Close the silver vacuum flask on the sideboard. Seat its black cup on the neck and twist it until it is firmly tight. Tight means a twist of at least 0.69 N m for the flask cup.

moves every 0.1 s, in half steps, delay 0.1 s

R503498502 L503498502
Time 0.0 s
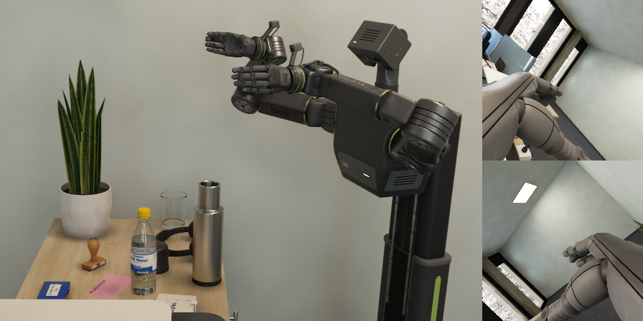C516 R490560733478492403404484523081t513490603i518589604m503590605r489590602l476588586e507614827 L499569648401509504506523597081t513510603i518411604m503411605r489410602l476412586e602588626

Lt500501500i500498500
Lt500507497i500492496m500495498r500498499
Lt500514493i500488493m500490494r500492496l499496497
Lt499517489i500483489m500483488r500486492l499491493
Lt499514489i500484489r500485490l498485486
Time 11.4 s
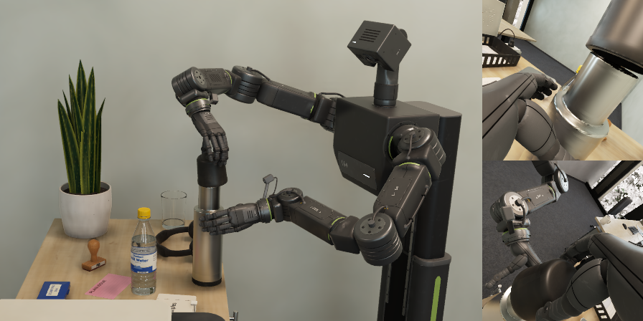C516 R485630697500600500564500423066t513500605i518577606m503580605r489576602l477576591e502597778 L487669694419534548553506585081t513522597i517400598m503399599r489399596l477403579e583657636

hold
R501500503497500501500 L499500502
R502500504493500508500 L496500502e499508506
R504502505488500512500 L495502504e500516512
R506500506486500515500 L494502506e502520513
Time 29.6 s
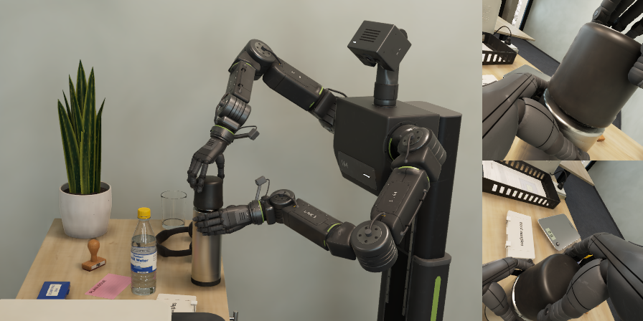C516 R483648695501600500431501428070t511499605i518581606m503581605r489579602l477579590e510579783 L482671696419534548553506585071t512503605i518418606m503422606r489421603l477421590e582664642

R501498498499536502500
R500498500499538502500t506548492i498476501
R502498501499538502500e506498474
R502498501499538502500e497510477
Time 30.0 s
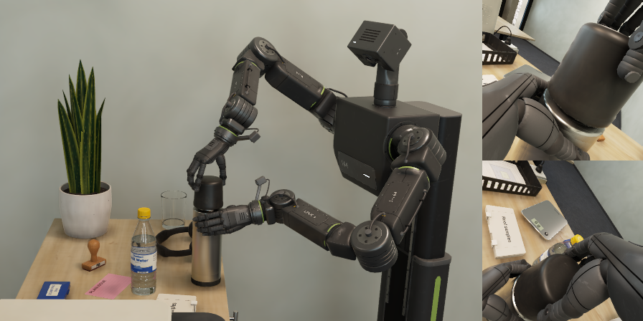C516 R483648695501600500417501445070t511499605i518581606m503581605r489579602l477579590e512577779 L482671696419534548553506585071t512503605i518418606m503422606r489421603l477421590e582664642

R500498500499536502500e491518480
R500498500499536502500e489524479
R500498500499536502500e490524478
R502498501499538502500
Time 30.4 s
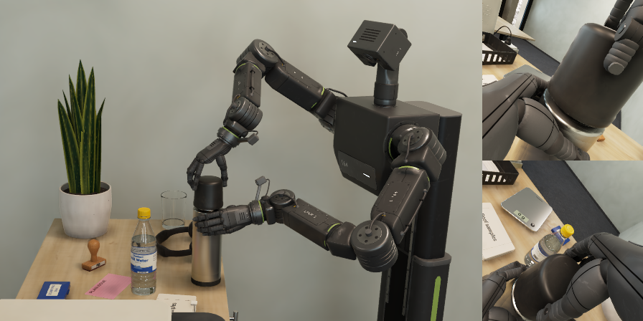C516 R483648695501600500407501464069t512499605i517581606m503581605r489579602l477579590e511579775 L482671696419534548553506585071t512503605i518418606m503422606r489421603l477421590e582664642

R502498501501538503500
R502498501501538503500
R500498500501536503500
R500498500500536500500
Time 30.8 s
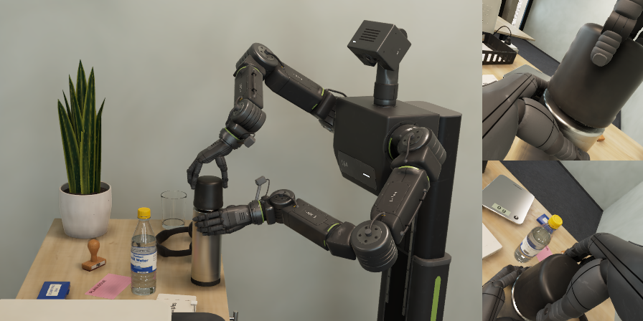C516 R483648695500600500401500486069t512499605i517581606m503581605r489579602l477579590e512580771 L482671696419534548553506585071t512503605i518418606m503422606r489421603l477421590e582664642

R499500502500538500500
R501500503499538502500e518496462
R502498501501538503500e528488456
R502498501501536503500e532486454 Li499518502m500516499r501508500
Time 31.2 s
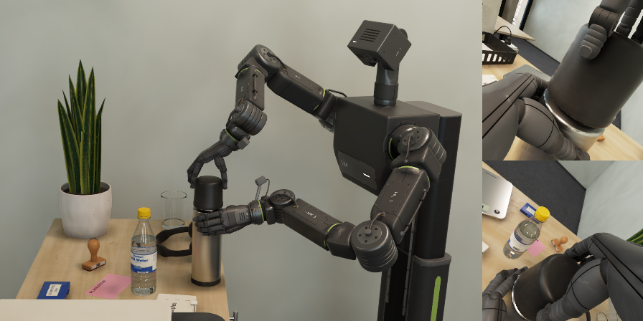C516 R483648695501600500400501509069t512499605i517581606m503581605r489579602l477579590e513581766 L482671696419534548553506585071t512503605i518418606m503422606r489421603l477421590e582664642

R500498500502536501500
R499498502500536500500
R498500503500538500500e515506463
R500500504501538503500e527498458
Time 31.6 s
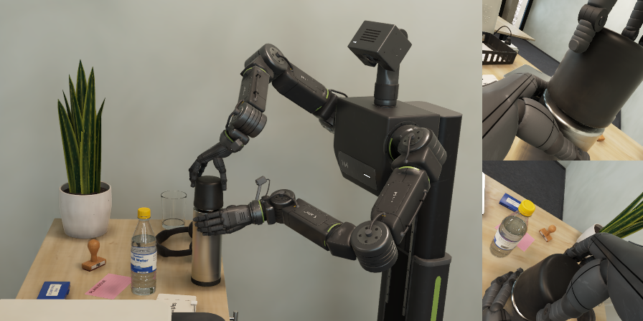C516 R482648695501600500405501530069t512499605i517581606m503581605r489579602l477579590e518579759 L482671696419534548553506585071t512503605i517418606m503422607r490421603l477421590e582664642

R501500503501538503500e536494451
R502500501501536503500e541496450
R502500501502536501500e542498448
R501500503502536501500e545502448
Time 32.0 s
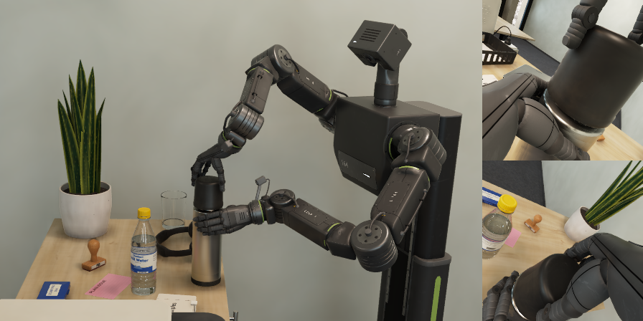C516 R482648695501600500414501551069t512499605i517581606m503581605r489579602l477579590e523578752 L482671696419534548553506585071t512503605i517418606m503422607r490421603l477421590e582664642

R501500503501536503500e545504448
R501500505498534503500e536506459
R501502505498524503500
R501502505499512502500
